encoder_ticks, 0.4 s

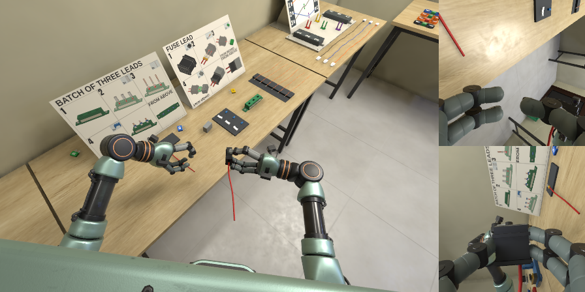R joints 0 -3 91 85 -79 94, 467 8 174, 20 98 -4, -4 -3 -100, 33, tips 0 -25 145, 12 26 147, -12 25 146. L joints -4 17 116 56 -81 134, 461 146 140, 33 -66 -68, 39 -56 73, 16, tips 0 17 130, 12 -16 131, -12 -16 130. Torso joints 755. Base. Camera 124 9 725, 57 6 -82, 11 -99 0
2053,2017,3086,3013,1154,3114,33,0,-25,145,12,26,147,-12,25,146,2001,2242,3364,2685,1125,3572,16,0,17,130,12,-16,131,-12,-16,130,755,0,0,2048

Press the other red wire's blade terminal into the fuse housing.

2053,2017,3087,3013,1154,3114,18,0,-4,137,12,8,141,-12,10,142,2062,2202,3327,2349,1044,3695,16,0,17,130,12,-16,130,-12,-16,131,755,0,0,2048
